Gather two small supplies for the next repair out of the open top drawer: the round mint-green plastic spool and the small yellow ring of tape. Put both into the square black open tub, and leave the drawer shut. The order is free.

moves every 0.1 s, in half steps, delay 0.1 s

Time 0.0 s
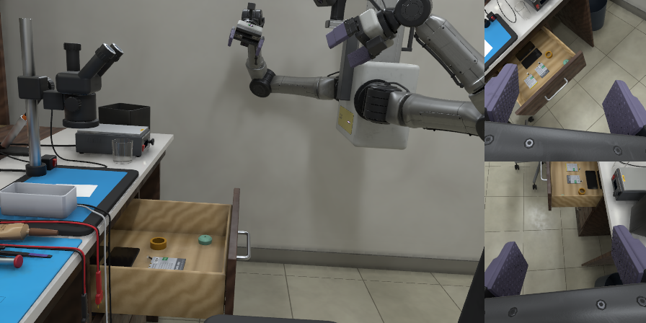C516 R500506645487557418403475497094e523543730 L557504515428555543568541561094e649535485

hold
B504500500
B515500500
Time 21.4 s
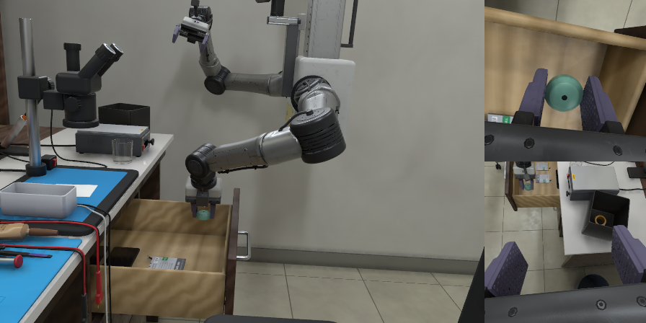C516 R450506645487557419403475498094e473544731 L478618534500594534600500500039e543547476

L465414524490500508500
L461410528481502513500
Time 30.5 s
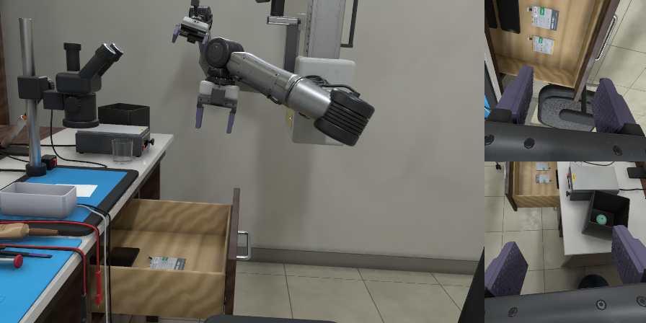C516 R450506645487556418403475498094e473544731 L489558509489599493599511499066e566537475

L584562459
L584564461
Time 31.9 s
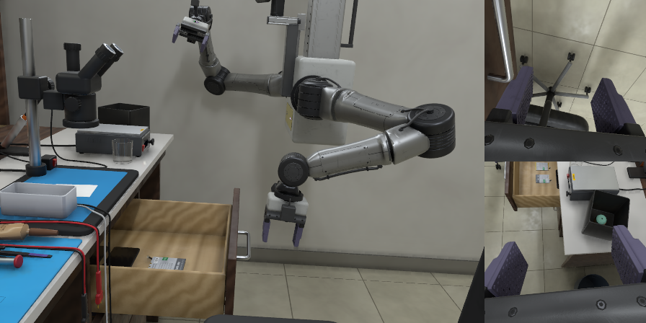C516 R450506645487557419403475498094e473544730 L529624490490599493599510499066e608546491

L476548500e462522478
L456524500
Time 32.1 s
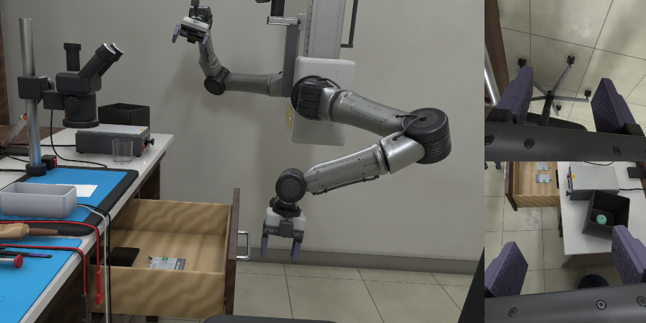C516 R450506645487557419403475498094e473544730 L528631490490599493600510499066e604549489

L439510499499500502500
L427504497498500505500e426498464
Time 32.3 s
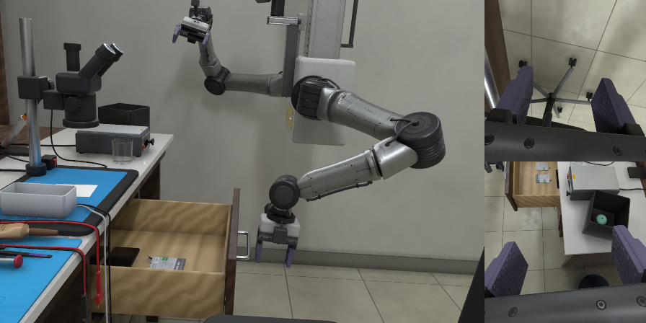C516 R450506645487557419403475498094e473544730 L523633490490599493599510499065e598550485

L405500496494500508500e399482456
L390500496494500508500e374466454
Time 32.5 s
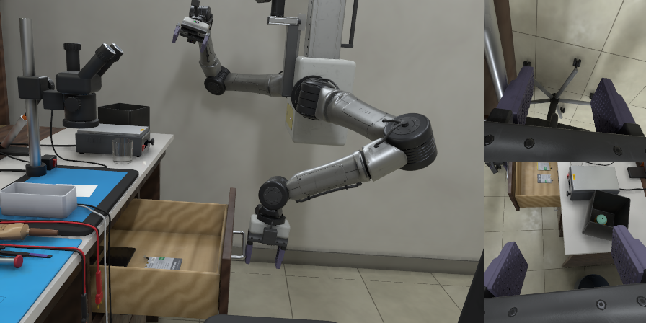C516 R450506645487557419403475498094e473544730 L515634490488599492599512500065e588548481

L381498496493500510500e370468463
L378498497493500510500e377482475
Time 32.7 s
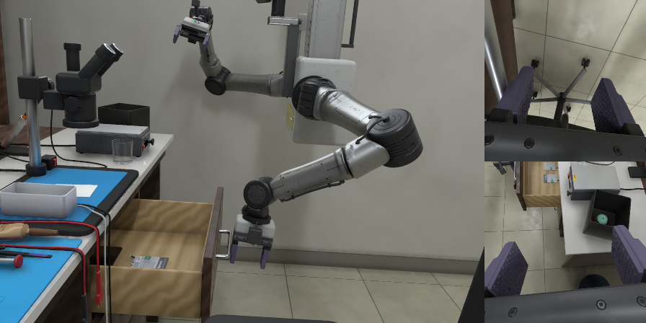C516 R450506645487557419403475498094e473544730 L504634490485598489599515500065e574544477

L382498499495502511500e386492486
L386500499495502511500e397500495
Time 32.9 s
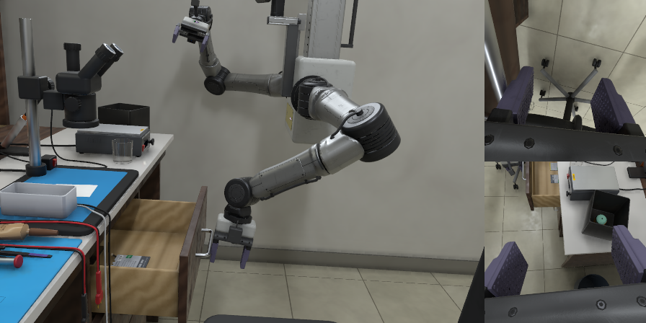C516 R450506645487557419403475498094e473544730 L491634490482598487598518499065e562543475

L386500499493500510500
L384500498493500510500
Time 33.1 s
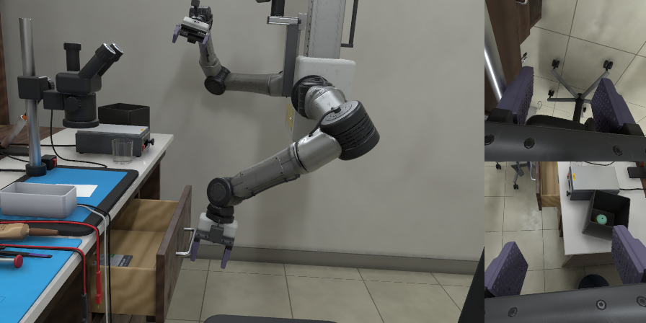C516 R450506645487557419403475498094e473544730 L480635489479597485598521499065e551544475

L388498500495502511500
L397498499495502511500
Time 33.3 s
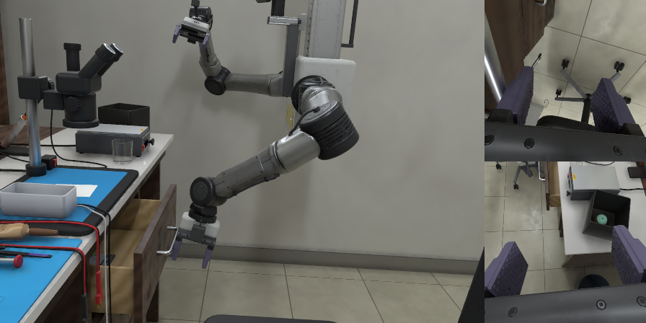C516 R450506645487557419403475498094e473544730 L471635489477596483597523499065e545544475

L419498499494500508500
L442498498495500506500
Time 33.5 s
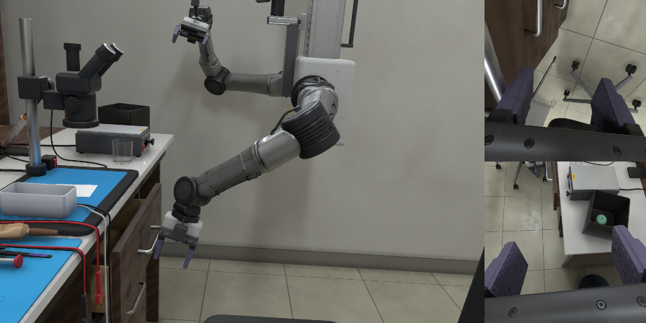C516 R450506645487557419403475498094e473544730 L460635489473595482596527498065e537545477

L459498499
L468498499498502504500
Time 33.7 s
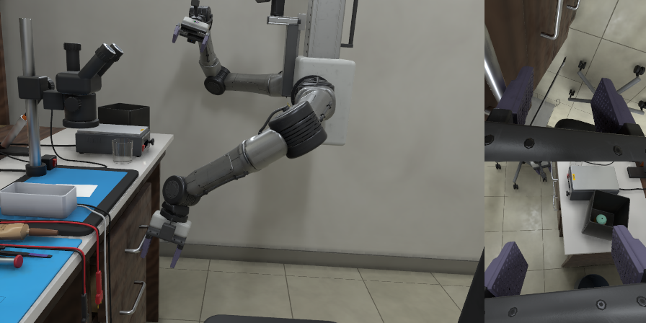C516 R450506645487557419403475498094e473544730 L453635489471594480596529498065e530546479

L478498499
hold
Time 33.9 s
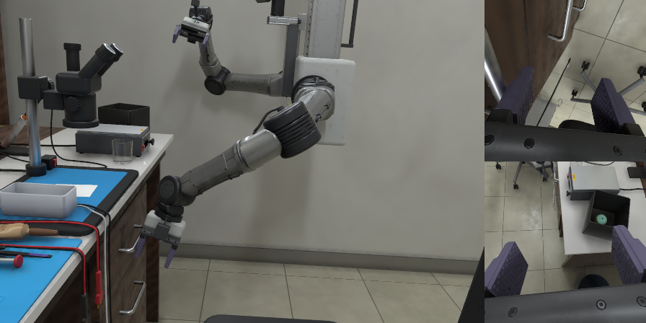C516 R450506645487557419403475498094e473544730 L451635489471594480596529497064e529546479

hold
hold
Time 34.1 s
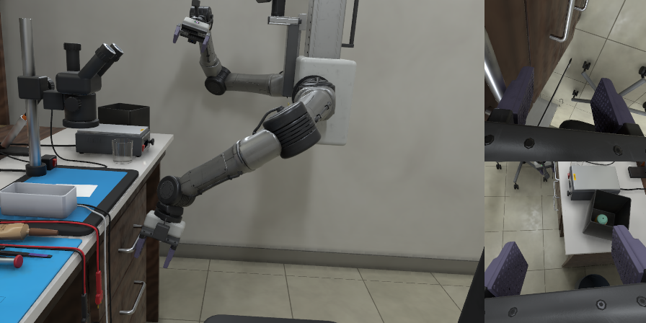C516 R450506645487557419403475498094e473544730 L451635489470593480595530497064e528546479

L507496499
L527494499
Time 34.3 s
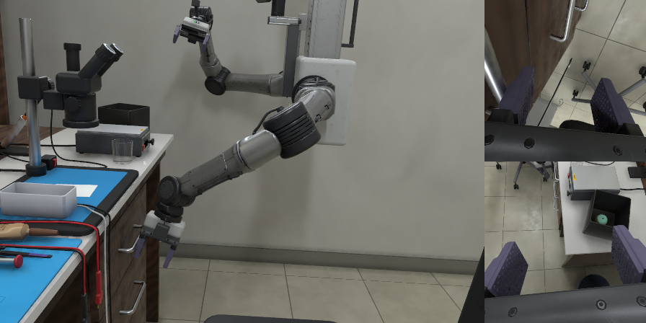C516 R450506645487557419403475498094e473544730 L451635489470593480595530497065e529546479

L555490499
L580486499
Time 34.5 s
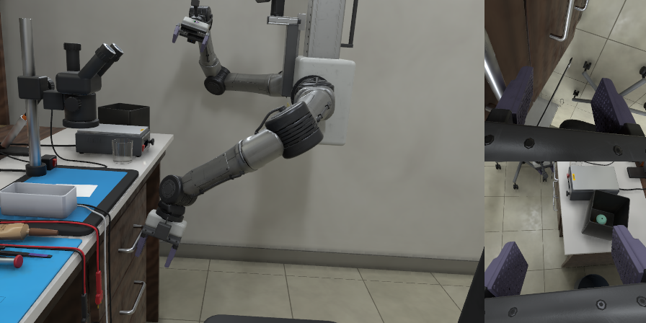C516 R449505645487556418403475498094e473544730 L453634489469593480595531497066e535545477

L588480500
L579474501
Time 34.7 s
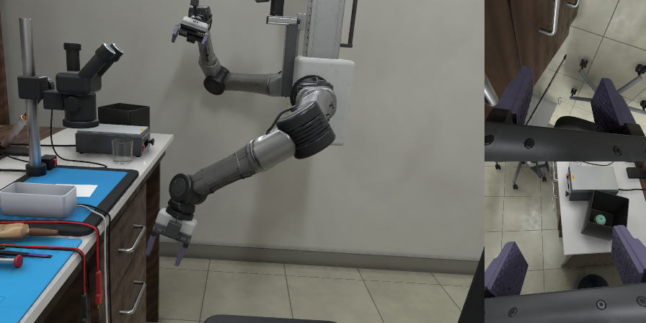C516 R450506645487556418403475498094e473544730 L463632489470593480595530497066e544544476

L557474500
L536480499
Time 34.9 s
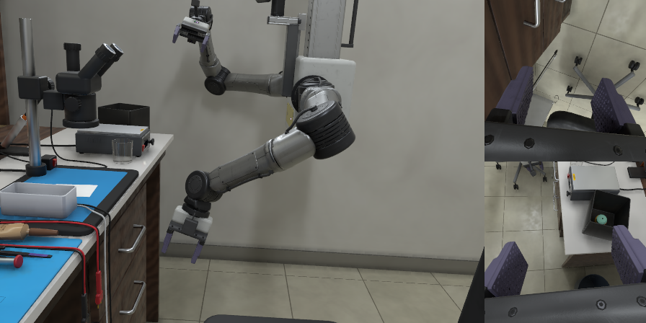C516 R450506645487556418403475498094e473544730 L471629489470593480595530497066e552543475

L517490501
hold
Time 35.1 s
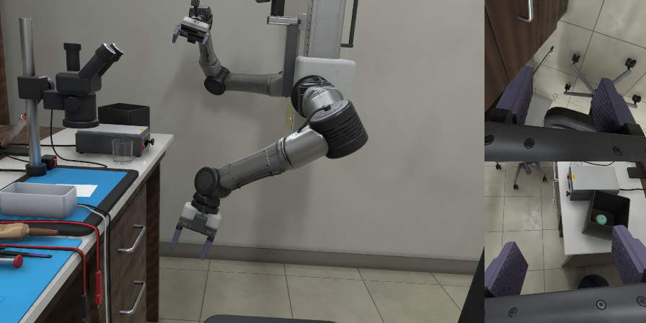C516 R450506645487556418403475498094e473544730 L474628489470593480595530497066e555543475

hold
hold
